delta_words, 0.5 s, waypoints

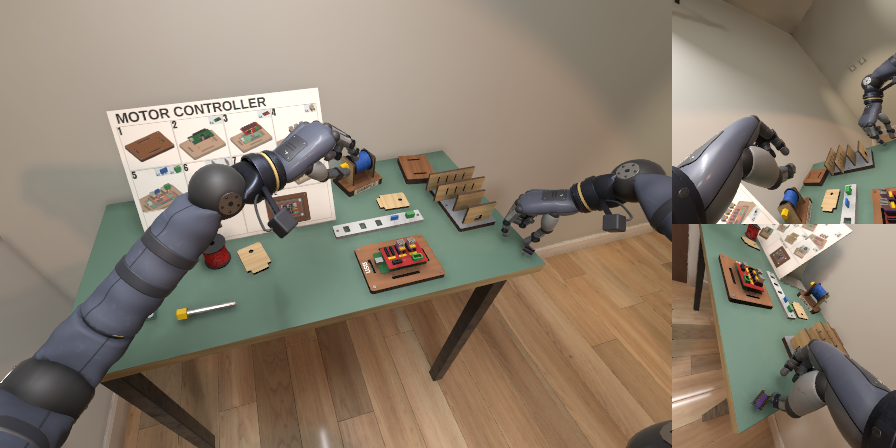R 402 529 481, -5 100 3, -87 -6 50, 15, tips 15 25 125, 15 68 126, 7 43 74, -10 41 65, -21 39 59. L 21 317 452, 58 65 50, -49 76 -42, 5, tips 15 -32 124, 15 -62 126, 6 -44 74, -10 -40 66, -21 -39 60. Base. Head -14 46. Camera 559, 0 71 70, 100 0 0

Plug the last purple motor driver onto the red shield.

R up 20 near 2 tipaway 3 cw 1 tipright 2 open 3t500498500i500502500m500500500r500499501l500500500 L right 0 open 1t500500500i500500500m500500499r500500500l500500500 B500500499
